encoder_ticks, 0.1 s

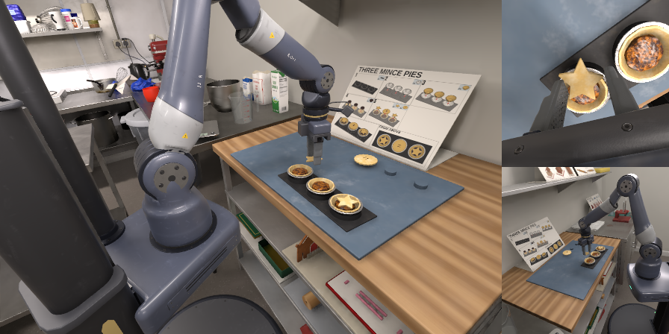R joints 25 30 96 0 54 22, 432 -178 89, 0 0 -100, -73 -68 0, 44. Torso joints 517. Base. Camera -183 -424 437, 68 54 -49, 58 -81 -9
2338,2389,3136,2045,2667,2293,44,517,0,0,2048

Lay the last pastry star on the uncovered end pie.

2313,2352,3193,2049,2649,2317,43,517,0,0,2048
